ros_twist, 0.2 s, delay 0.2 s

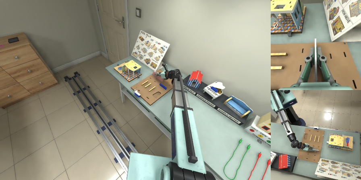R 880 75 48, 57 62 -54, 74 -67 0, 4. Base. Camera 31 180 789, 64 8 -77, 13 -99 0

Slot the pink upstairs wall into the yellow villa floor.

twist: {linear: {x: 0.016, y: 0.042, z: 0.088}, angular: {x: 0.00, y: 0.00, z: 0.00}}
gripper: {position: 0.000}
cmd_vel: {linear: {x: 0.000, y: 0.000}, angular: {z: 0.00}}
